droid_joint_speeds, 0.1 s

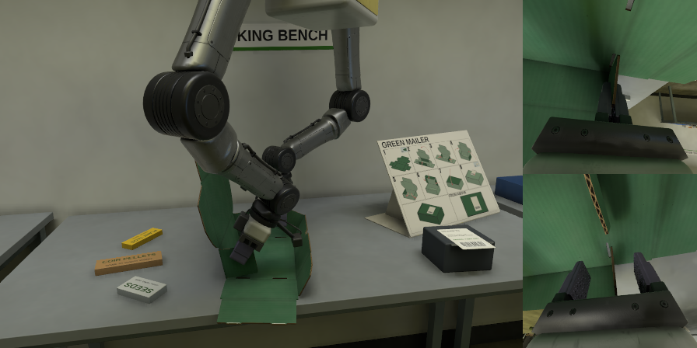R joints -5 17 -65 89 3 -71 41, 149 -46 864, 0 0 -100, 41 -91 0, 70. L joints 9 35 -101 93 -24 -76 -47, 133 213 862, 47 22 -85, -41 91 1, 2. Torso joints 679. Base. Camera -283 891 1245, 45 -86 -24, -89 -46 -3

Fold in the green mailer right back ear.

[0.00, 0.00, 0.00, -0.02, 0.00, 0.02, 0.00, 0.26, -0.13, -0.22, -0.06, -0.35, -0.43, -0.32, 0.14, 1.00, -0.001, 0.000, 0.000, 0.00]
